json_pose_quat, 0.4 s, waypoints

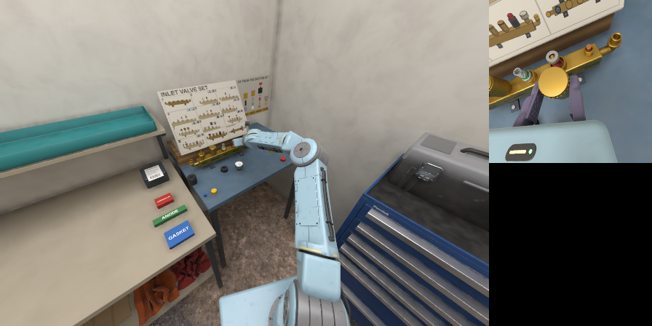R 862 -16 950, 84 15 -53, 17 -99 0, 40. Head -13 38. Camera 24 165 1460, 76 -18 -62, -23 -97 0
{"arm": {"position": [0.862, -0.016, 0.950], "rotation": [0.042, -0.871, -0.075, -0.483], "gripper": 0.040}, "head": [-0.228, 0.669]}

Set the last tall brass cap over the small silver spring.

{"arm": {"position": [0.890, 0.070, 0.988], "rotation": [0.066, -0.867, -0.122, -0.479], "gripper": 0.031}, "head": [-0.228, 0.666]}
